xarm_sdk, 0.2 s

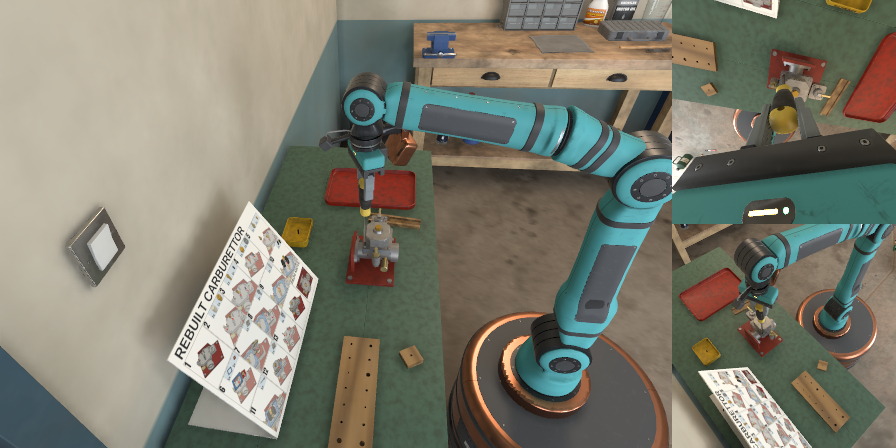R 613 120 285, 0 -1 -100, 65 -76 0, 31. Camera 338 846 871, 33 -67 -66, -91 -41 -4
arm.set_servo_cartesian([612.5, 120.3, 285.0, 179.7, 0.3, 40.6])
arm.set_gripper_position(239)

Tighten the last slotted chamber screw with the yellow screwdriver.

arm.set_servo_cartesian([613.0, 120.4, 288.7, 179.8, 0.4, 33.7])
arm.set_gripper_position(168)
